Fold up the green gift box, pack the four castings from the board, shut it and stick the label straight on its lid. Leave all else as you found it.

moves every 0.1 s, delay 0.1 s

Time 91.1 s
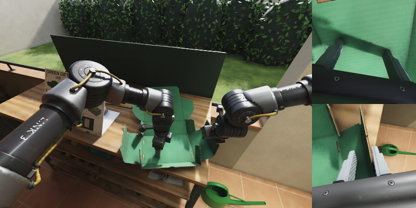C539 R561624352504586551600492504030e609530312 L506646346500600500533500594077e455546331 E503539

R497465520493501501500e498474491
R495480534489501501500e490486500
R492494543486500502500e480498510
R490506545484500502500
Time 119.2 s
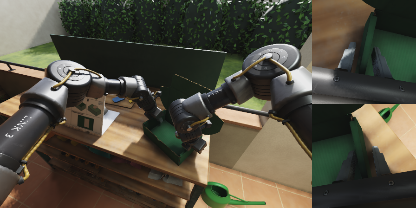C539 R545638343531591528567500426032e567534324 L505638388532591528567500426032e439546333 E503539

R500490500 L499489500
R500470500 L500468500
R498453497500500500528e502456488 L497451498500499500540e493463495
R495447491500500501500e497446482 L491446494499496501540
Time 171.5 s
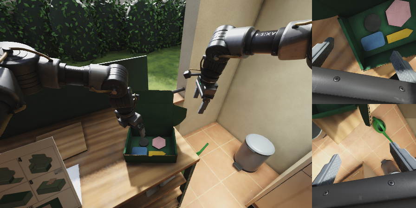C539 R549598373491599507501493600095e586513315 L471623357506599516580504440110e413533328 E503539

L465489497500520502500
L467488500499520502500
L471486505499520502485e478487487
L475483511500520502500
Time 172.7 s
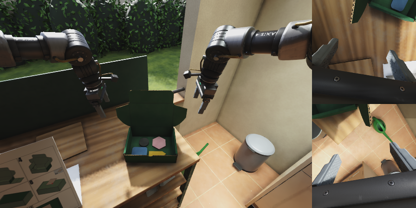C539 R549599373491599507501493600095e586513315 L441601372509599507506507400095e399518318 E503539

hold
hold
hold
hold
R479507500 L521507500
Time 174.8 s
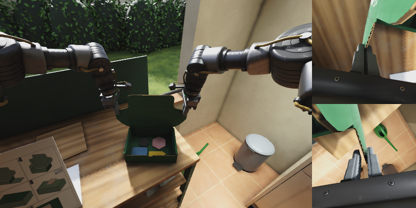C539 R535613375491599507501493600006e576524321 L453613376509599507498507400002e409526325 E503539

R500500499500501500500 L500501499501498500500
R500501495502508501500 L500501495502492499500
R499501490504515501500 L501502490503485498500
R499502487504518502500 L501502487504481498500
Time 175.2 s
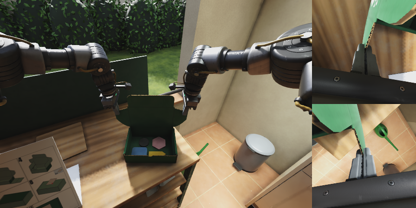C539 R535613374491599508506492600002e577524320 L453613375509599508503508400001e408526325 E503539

R498502487504519502500 L502503487504481497500e485501495
R497502488504519503500 L502503488504481497500
R497503488504519503500 L503503488504481497500
R496503488504519503500 L504503488503480496500
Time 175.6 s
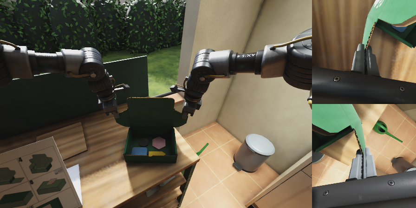C539 R534614369492598517532486594002e584524319 L453614370508598517529514405001e401527323 E503539

R495503488503519504500 L504503488503481496500
R495504489503519504500 L505504489504481496500
R494504489504519504500 L505504489504481496500
R494504489503518504500 L506504490503481496500
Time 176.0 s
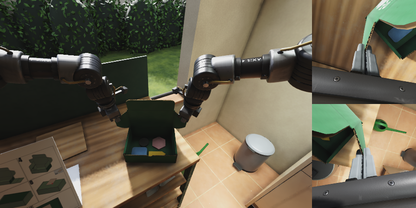C539 R533615364493597525557483580002e587526319 L455615365508596525555517418001e398528322 E503539

R493504490503518504500 L506504490503481495500
R493504490504519505500 L507504490503481495500
R492505490504519505500 L507504491504482495500
R492505491503518505500e492501502 L507504492504482495500
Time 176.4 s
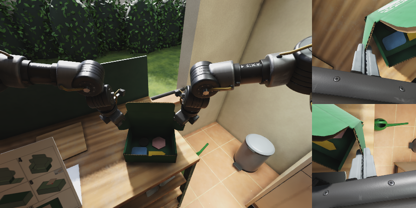C539 R530617360495594533578483560002e587527320 L457617361506594532576516438001e398530323 E503539

R492505492503518506500 L508504492503482495500e510499504
R492505493503518506500 L509504492503482494500
R491505493504518506500 L509505493504482494500
R491505493504518506500 L509505494504482494500
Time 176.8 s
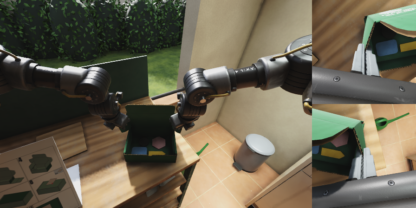C539 R527618356497592539592487536002e583528321 L460618357504592539591513460001e403530324 E503539

R491505494503517507500 L509504494504482493500
R490506495504518507500 L510505495504481492500e521493505
R489507495504518508500e480500502 L510506496504481492500e525491505
R490508495506516508500e477496501 L508508496506484493500e524497505
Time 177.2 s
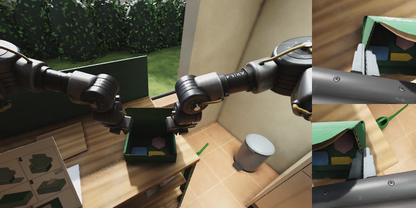C539 R524620354500589546599494511002e577530323 L464620355502589545599505486001e409530327 E503539

R491511494509514507500e475501502 L506510493509488495500
R495514492513508504500e471508503 L504513491513493497500e537505508
R498517489516503501500e460509502 L502516489516497499500e554504508
R501519489517498499500e445507498 L500518489517501502500e575505505
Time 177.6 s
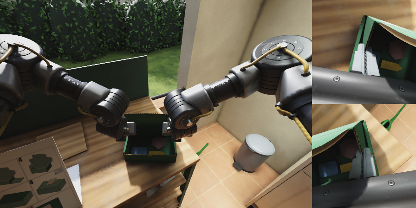C539 R521623352502582558600503492002e566530323 L467623352500582558600496505001e421530329 E503539

R502519490516496497500e434507493 L499518490516503503500e592509499
R502513493510497498500e453506493 L499511494510503503500e567509496
Le526503497
R500502499 L500501500
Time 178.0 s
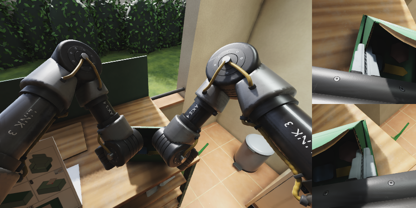C539 R521629348501566575600503496002e543533321 L466630349501566575600497502001e452534330 E503539

hold
L501501500
R501502500499500500514
R500502500
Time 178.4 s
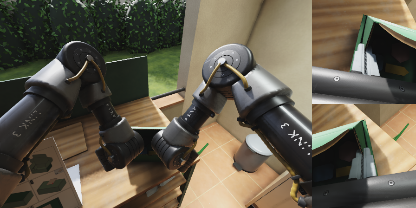C539 R521630348502566575600502495002e543533321 L466630349501567575600497501001e453534329 E503539

hold
hold
R502494494499499501534
R504484484497499503500
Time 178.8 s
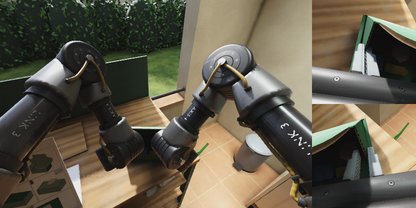C539 R521630348502567574600502495016e543533321 L466630349501567574600497501001e453534329 E503539

R505481481494500507500
R505487487491500511500
R506494494490500515500
R507496498489499516500
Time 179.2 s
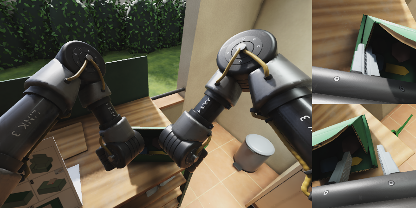C539 R523624342495572569599511495050e553526321 L467630349501567574600498501001e453534330 E503539

R507495498489499516500
R506494498489499516500
R506494498488499516500
R506494498488499517500
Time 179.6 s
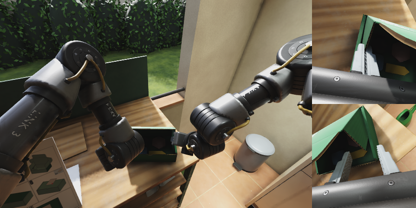C539 R525622340478579558594532492050e586529320 L466630349501567574600498501001e452534329 E503539

R507493498489499517500
R507493498489499516500
R506493498489499516500
R506493498489500516500e541517475 L500501500500500500500
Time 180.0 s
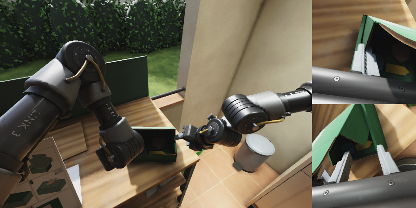C539 R527620339459580544585551486050e613537311 L466630349501567574600498501001e452534329 E503539

R507493498489500516500e536514475
R507492499489499517500
R506492498489499516500 L500500500
R506492498489500516500
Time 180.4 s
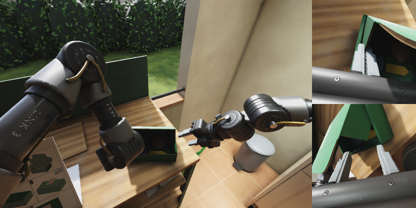C539 R530616338441574532571566477050e628544301 L466630349501567575600498501001e453534329 E503539

R507492498489500516500
R507491498489499516500
R507491498489499516500
R507492498489499516500
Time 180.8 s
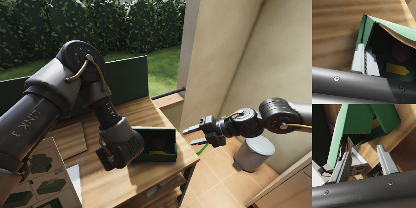C539 R533613337425563520555576466050e637550293 L466630349501567574600498501001e453533329 E503539

R506492499489500516500
R504492500489500516500
R501492501489499516500
R499493502489499515500
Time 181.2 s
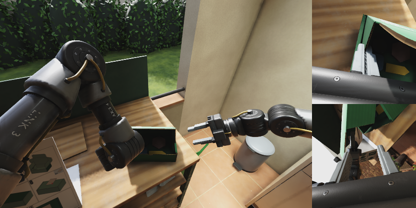C539 R535609337412547511537581454050e641556288 L466630349501567574600498501001e453533329 E503539

R497494503489500515500e498516501
R495495505489500516500e496517503
R494496506489500516500e494522504
R492496507489500516500
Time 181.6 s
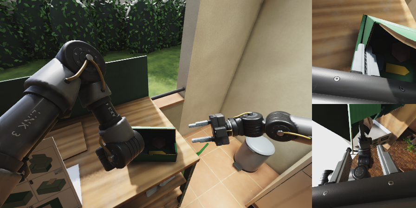C539 R534607338404528504520579441050e641563287 L466630349501567574600498501001e453533329 E503539

R491496508489500516500
R491496508489500516500
R487497506492500512500
R479499503496500506500
